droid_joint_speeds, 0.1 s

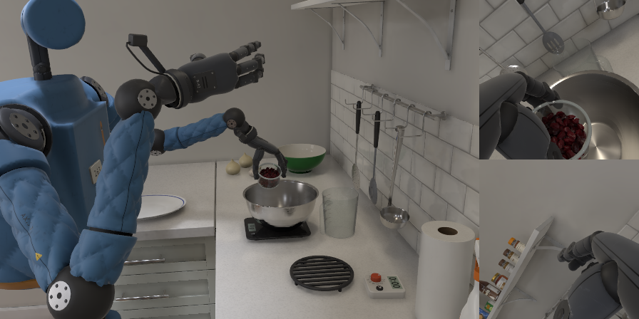R joints 36 40 2 137 -119 54 -72, 430 -177 647, 22 96 16, 97 -23 6, 96, tips 17 -13 122, 29 106 124, 6 107 125, -18 107 121. L joints 33 43 -22 97 34 -77 31, 558 367 216, 0 -4 -100, -99 -16 1, 73, tips 16 -6 124, 28 -96 125, 6 -95 124, -17 -92 121. Torso joints 588. Camera 418 -1027 702, 3 96 -29, 100 -5 -5

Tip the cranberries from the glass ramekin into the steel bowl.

[0.00, 0.00, 0.00, 0.00, 0.00, 0.00, 0.00, 0.00, 0.000, 0.000, 0.000, 0.000, 0.000, 0.000, 0.000, 0.000, 0.000, 0.000, 0.000, 0.000, 0.12, 0.12, 0.02, -0.52, 0.08, 0.27, -0.47, 0.39, 0.000, 0.000, 0.000, 0.000, 0.000, 0.000, 0.000, 0.000, 0.000, 0.000, 0.000, 0.000, 0.000]
